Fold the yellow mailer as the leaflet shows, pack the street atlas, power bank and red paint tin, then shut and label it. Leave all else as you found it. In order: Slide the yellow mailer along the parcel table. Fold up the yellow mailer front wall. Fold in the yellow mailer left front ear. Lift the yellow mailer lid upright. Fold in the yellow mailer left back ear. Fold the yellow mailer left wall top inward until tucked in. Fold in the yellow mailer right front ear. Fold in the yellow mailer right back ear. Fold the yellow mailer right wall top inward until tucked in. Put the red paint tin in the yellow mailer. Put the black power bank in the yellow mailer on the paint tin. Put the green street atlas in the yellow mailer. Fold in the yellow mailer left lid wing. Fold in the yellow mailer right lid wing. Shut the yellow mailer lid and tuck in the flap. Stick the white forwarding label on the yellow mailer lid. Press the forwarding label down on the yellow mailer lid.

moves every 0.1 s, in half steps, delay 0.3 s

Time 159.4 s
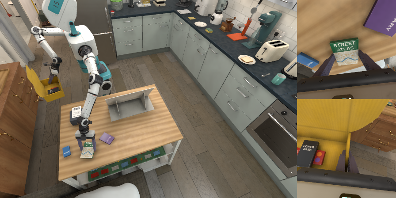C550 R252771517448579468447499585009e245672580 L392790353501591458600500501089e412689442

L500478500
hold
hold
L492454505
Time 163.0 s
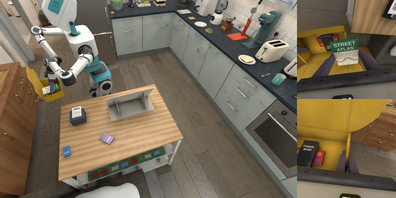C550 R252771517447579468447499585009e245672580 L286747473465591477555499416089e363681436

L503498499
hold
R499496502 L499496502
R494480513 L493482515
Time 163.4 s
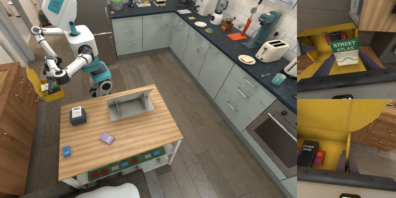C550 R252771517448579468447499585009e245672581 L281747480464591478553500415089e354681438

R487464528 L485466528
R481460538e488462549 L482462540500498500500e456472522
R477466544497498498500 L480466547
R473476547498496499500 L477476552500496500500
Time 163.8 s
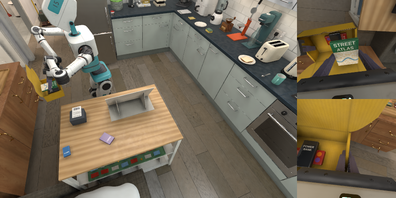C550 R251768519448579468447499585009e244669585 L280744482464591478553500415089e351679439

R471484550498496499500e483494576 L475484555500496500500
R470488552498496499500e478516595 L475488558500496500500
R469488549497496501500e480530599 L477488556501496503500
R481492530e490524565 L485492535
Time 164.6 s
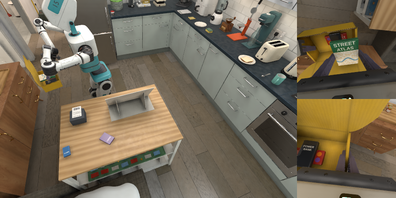C550 R241760537449579465443500582009e238667613 L271736502465590476557500418089e330673451

hold
B503500497
B514500489
B529499477
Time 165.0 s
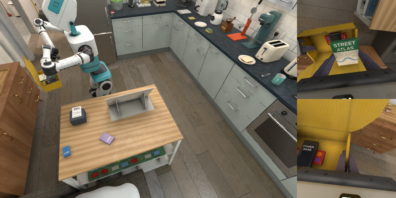C550 R241760537449579465443499582009e238668613 L271736501465591476557500418089e330673452

B543499466
B553498458
R500500500 L497500501 B557498455
B557498455
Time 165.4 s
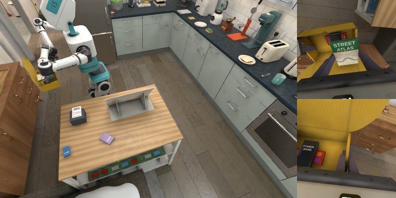C550 R235760538447578467446499584009e234668614 L265736502464590477555500416089e321673449

R502498501 B551498459
B542498466
B529499476
B514500488
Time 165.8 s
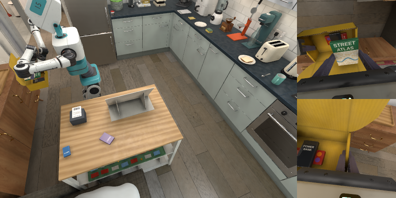C550 R210760543444579474457499591009e220668618 L234736503462591482543500410089e284673444

L507496498 B502500499
R505494497 B497500507
B497500513
B498500519
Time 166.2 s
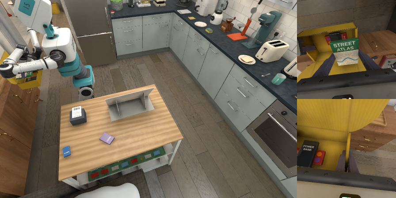C550 R196761548442579479465499594009e212668622 L217737506461591485536500407089e262673443

L498500499 B499500524
B498500530
R501498498 B497500535
B496500540
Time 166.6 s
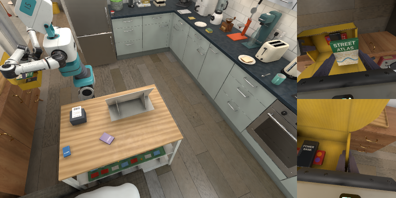C550 R198760544443579477461499592009e211668618 L220736502461591483539500408089e268673441

B496499545
B495499551
R503498499 B495500555
L503500499 B494500559
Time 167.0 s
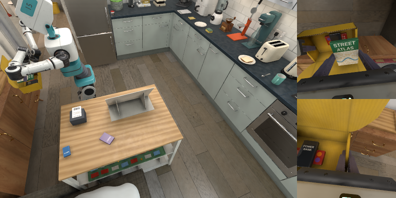C550 R200760531446579471452499588009e206668607 L227736493463591480549500413089e281673437

B494500563
R501498498 B493500567
L500498500 B493499571
B493499574
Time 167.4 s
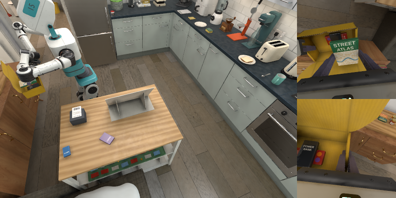C550 R208760513451579462438499578009e200668588 L240736480467591474562500422089e302673434

B493499576
B492500579
B492500581
L503498500 B492499582
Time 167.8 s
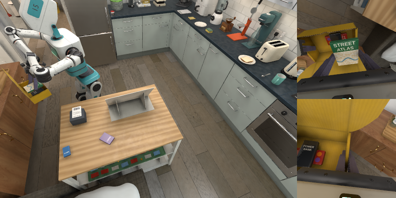C550 R221760492460579453422499563009e198668563 L261736466473591467578500437089e331673435

B492499583
B491499584
B491500585
B492500585
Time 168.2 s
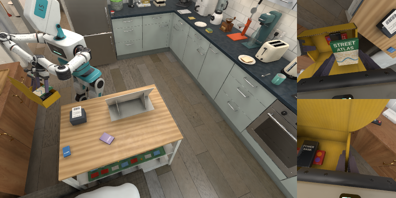C550 R242760471473579444409499542009e202668535 L287736456482591462591500458089e363673443

B492499584
B492499582
B492499581
B492500580
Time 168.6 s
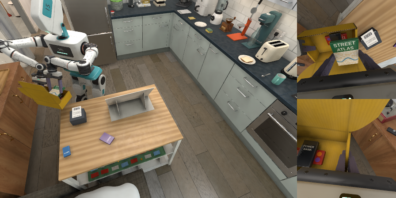C550 R269760457488579439402499517009e213668508 L316736454493591458599500483089e393673460

B492500578
B493499575
B493499572
B493500569
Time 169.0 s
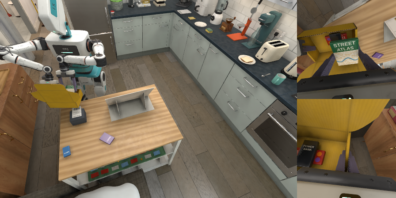C550 R297760449504579438400499492009e231668485 L343736458503591458600500508089e416673483

B493500566
B494500562
B495499558
L498500499 B495499553
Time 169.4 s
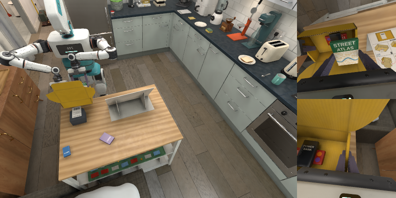C550 R326760449519579441405499468009e256668466 L369736469514591460595500532089e434673515

B495500548
R499498502499500497500 B495500543
L500498500 B496500538
R497498501 L498498499 B497500533
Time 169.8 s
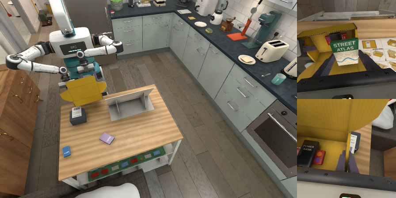C550 R344760452528579445411499454009e269668459 L383736478520591463588500547089e440673531

B498500527
B498500522
B498500516
L498498499 B499500510
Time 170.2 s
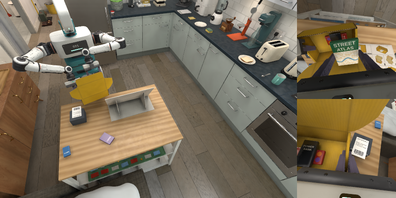C550 R357760457534578448418498443009e282668455 L393736488524591465582500557089e443673546

hold
R500498500 L498500499
hold
hold
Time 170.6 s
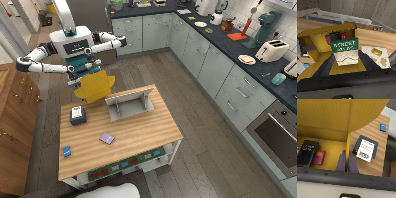C550 R363760460537578450421498439009e288668453 L397736492526591467579500561089e444673553

hold
R496532495498496499500e487540491 L497526500500498500500
R494566488498490499500e469580485 L494554501500496500500
R494580488e465592488 L493566500500496500500
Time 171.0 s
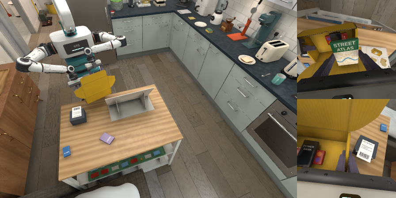C550 R362760459537578450421498439009e288668453 L397736492526591467579500561089e444673553

R496576495502496497500e482572495 L493564500500496500500e499520492
R497574500e500552500 L493564503500496500500e495534489
R499570502e502550501 L493562503498496499500
R500554503e493548503 L493564500500496500500
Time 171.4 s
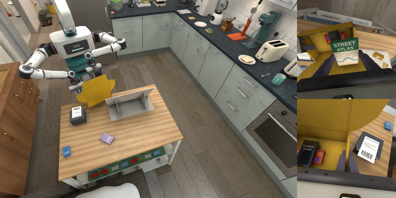C550 R361776457539578450424497436009e284685451 L395750492527591468577500564089e442679550

R500536503e482540502 L494560501500496500500
R499516502e486524502 L496536502
hold
L500500500
